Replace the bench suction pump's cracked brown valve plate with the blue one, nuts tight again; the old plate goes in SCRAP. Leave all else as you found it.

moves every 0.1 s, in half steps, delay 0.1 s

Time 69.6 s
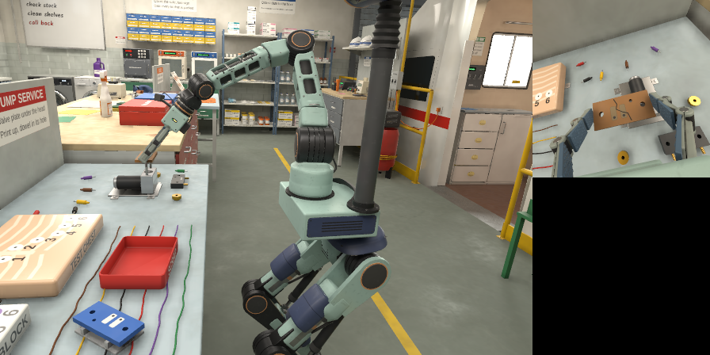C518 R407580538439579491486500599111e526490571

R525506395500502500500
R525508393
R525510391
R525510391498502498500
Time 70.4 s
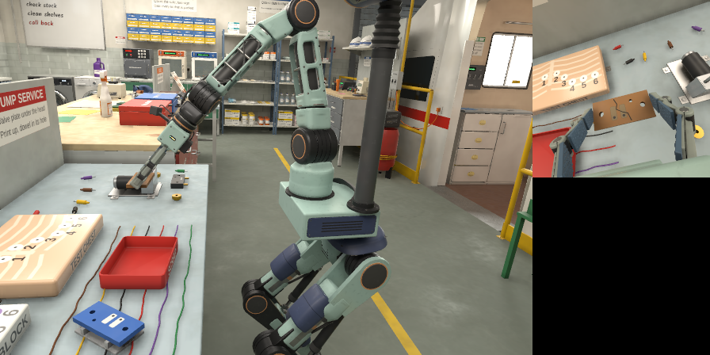C518 R419584489438579494490500600111e521472526

R525516395498502498500e432518497
R525518391e423524488
R525518393498502500500e419528477
R527518393e419532463
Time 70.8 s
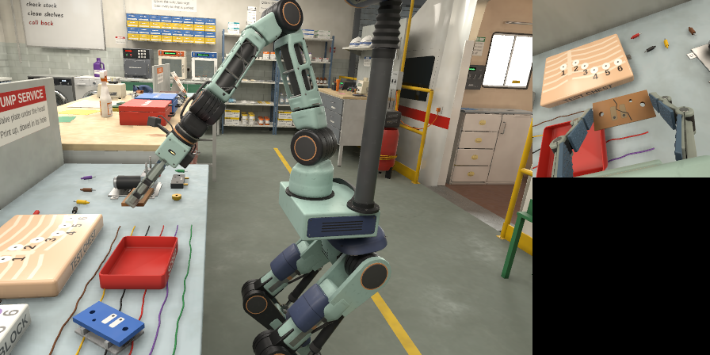C518 R425587466439579496492500600111e507476524

R527520393500502498500e423536451
R527522395e428540440
R526522397e438542433
R523520406498500502500e450540431
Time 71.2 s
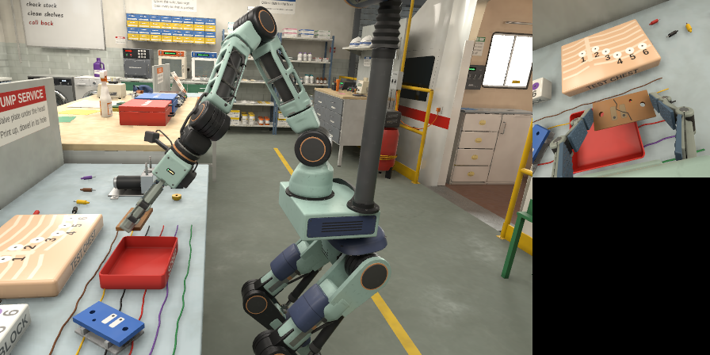C518 R430591445439579497495500600111e489484514

R520522426e463536441
R514520448
R506510475
hold
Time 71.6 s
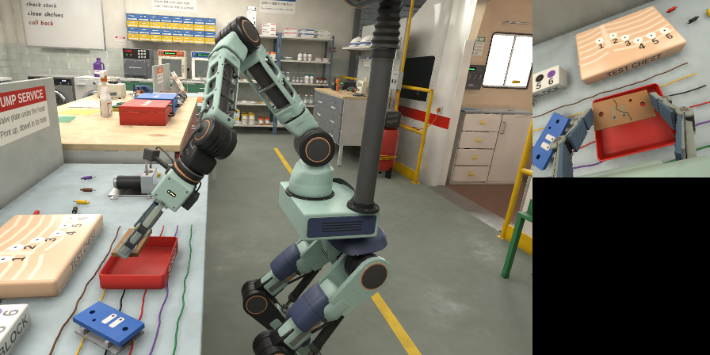C518 R434595427438579497495500600111e480492501

R500500500
hold
R500502502
R502510514
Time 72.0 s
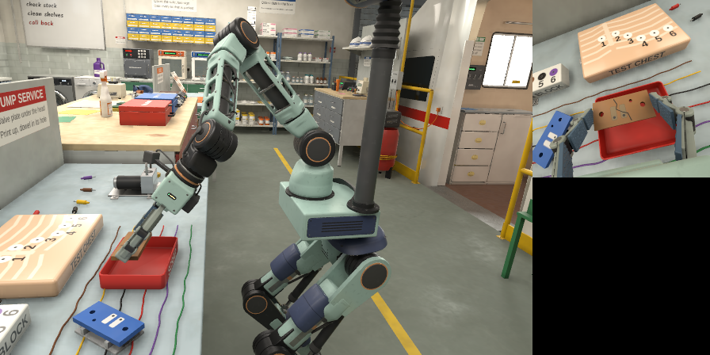C518 R435596425438579496494501600111e480492501

R504522529502498498500
R504534525
R504540515
R503546505
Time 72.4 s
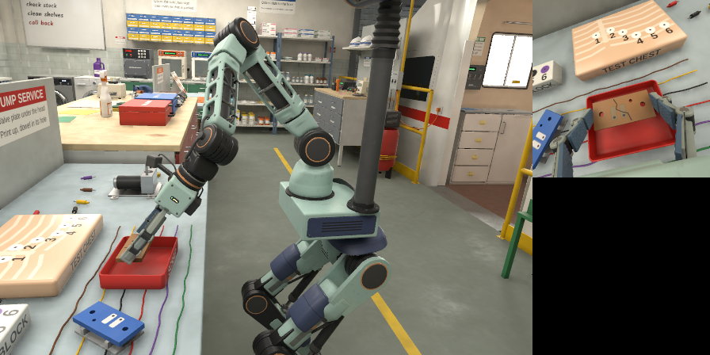C518 R435600429439579496494500600111e480492502

R502544502
R500532500
R500518500e486514498
R500508500
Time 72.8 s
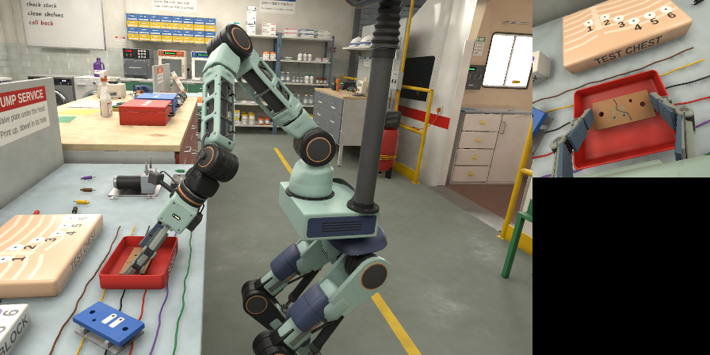C518 R436610430439579496494500600111e476496499

hold
hold
R500502500500500500510
R500502500500500500508
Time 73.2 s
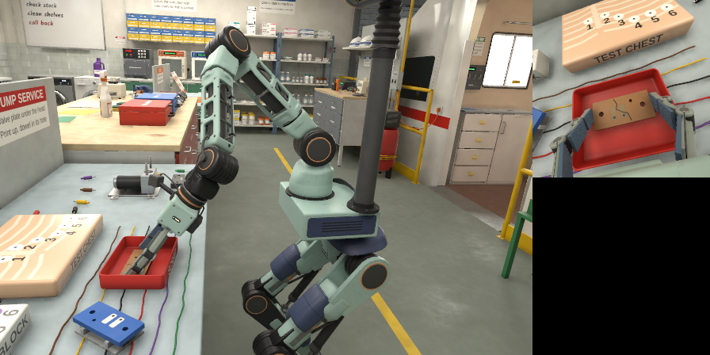C518 R436610430439579496494500600111e475498499

hold
hold
hold
hold
R500464500
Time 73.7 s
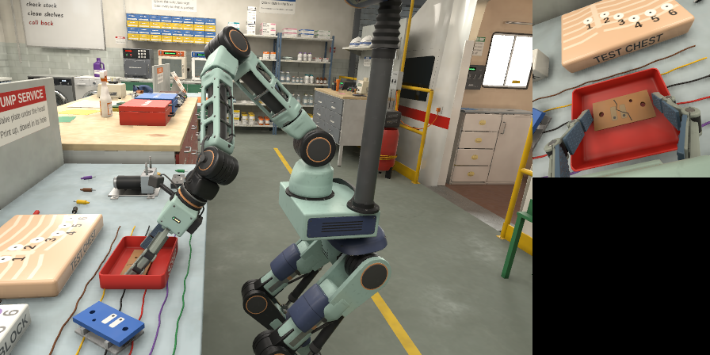C518 R436611430439579496494500600119e475498499

R501432496500498500500
R501428480500492502500
R501446458500486502500e517484509
R501460427499468506500e502498502
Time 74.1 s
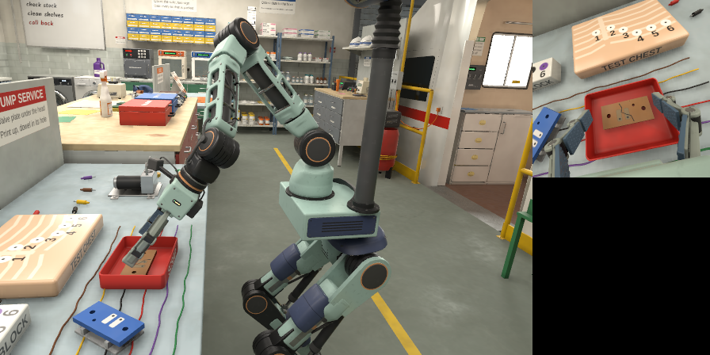C518 R436600428438579495491500600119e481492502

R503470403497450508507e492506499
R503482391496440510500e484514498
R503492389494438509500e474522498
R506500387493436509500e466532497
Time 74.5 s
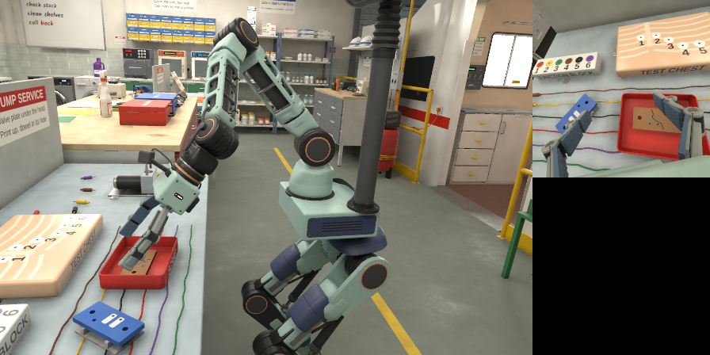C518 R436593412439576477464500593123e479493501

R506506387493436509500e460542494
R505514391493440507500e455552487
R506520400493448505500e456554481
R504528424493464503500
